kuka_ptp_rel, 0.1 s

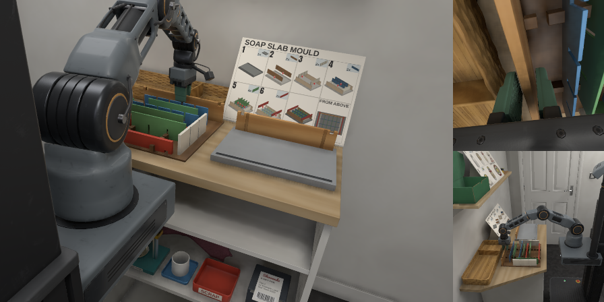R joints -10 55 61 0 64 100, 646 108 68, 0 0 -100, -100 0 0, 20. Torso joints 505. Base. Camera -315 -343 415, 86 24 -46, 32 -94 11

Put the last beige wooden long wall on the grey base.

PTP_REL {A1 0.01, A2 0.01, A3 -0.10, A4 0.00, A5 0.12, A6 0.00}
GRIP(0.5)
